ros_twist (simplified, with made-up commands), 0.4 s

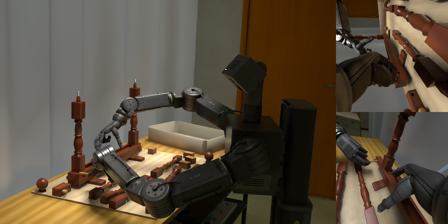R 600 -241 148, -15 33 -93, 93 36 -2, 81, tips 13 -10 103, 20 88 105, 5 90 105, -9 33 56, -18 33 50. L 636 -75 87, 68 -31 -66, 31 94 -12, 11, tips 13 -28 104, 19 -51 105, 6 -52 105, -9 -36 47, -18 -35 43. Base. Camera 261 1556 658, 6 -98 -19, -100 -6 4

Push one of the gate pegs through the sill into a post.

right_twist: {linear: {x: 0.180, y: 0.050, z: -0.076}, angular: {x: -0.02, y: 0.07, z: -0.10}}
right_gripper: {position: 0.081}
right_thumb: {thumb_x: 0.000, thumb_y: 0.000, thumb_z: 0.000}
right_index: {index_x: 0.000, index_y: 0.000, index_z: 0.000}
right_middle: {middle_x: 0.000, middle_y: 0.000, middle_z: 0.000}
right_ring: {ring_x: 0.000, ring_y: 0.000, ring_z: 0.000}
right_little: {little_x: 0.000, little_y: 0.000, little_z: 0.000}
left_twist: {linear: {x: -0.008, y: -0.059, z: -0.059}, angular: {x: -0.19, y: 0.05, z: 0.01}}
left_gripper: {position: 0.000}
left_thumb: {thumb_x: 0.000, thumb_y: 0.004, thumb_z: 0.003}
left_index: {index_x: 0.001, index_y: -0.002, index_z: 0.000}
left_middle: {middle_x: -0.001, middle_y: -0.003, middle_z: 0.000}
left_ring: {ring_x: 0.000, ring_y: 0.000, ring_z: 0.000}
left_little: {little_x: 0.000, little_y: 0.000, little_z: 0.000}
cmd_vel: {linear: {x: 0.000, y: 0.000}, angular: {z: 0.000}}
